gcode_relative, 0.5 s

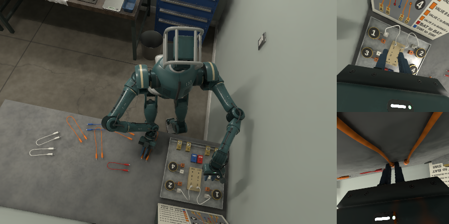R 438 -237 795, 72 -39 -57, 47 88 0, 11. L 663 115 1022, 37 -5 -93, -14 -99 0, 30. Base. Camera 740 -279 2203, -39 17 -91, 14 98 12

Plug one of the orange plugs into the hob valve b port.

T1 G91 G1 X-0.6 Y-0.4 Z15.6 A0.0 B0.0 C0.0 S0.5
